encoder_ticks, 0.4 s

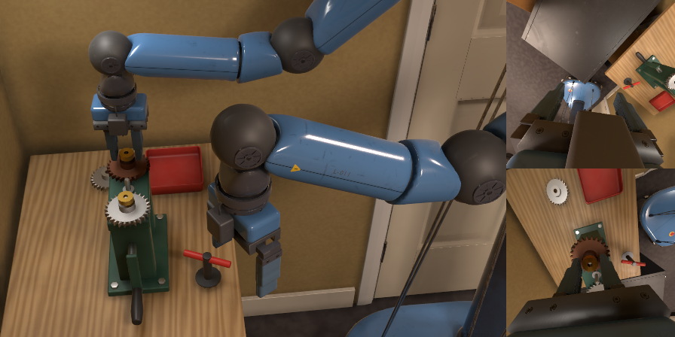R joints 28 41 58 0 -99 -84, 595 -491 241, 0 0 -100, -82 57 0, 35. L joints -25 53 62 0 -115 25, 636 -46 390, 0 0 -100, 0 -100 0, 94. Torso joints 801. Base. Camera 987 454 1142, -43 -59 -69, -81 58 1
2368,2510,2708,2047,927,1096,35,1761,2647,2754,2048,743,2335,94,801,0,0,2048

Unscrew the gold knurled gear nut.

2367,2510,2707,2047,926,1725,35,1761,2647,2754,2048,742,2335,94,801,0,0,2048
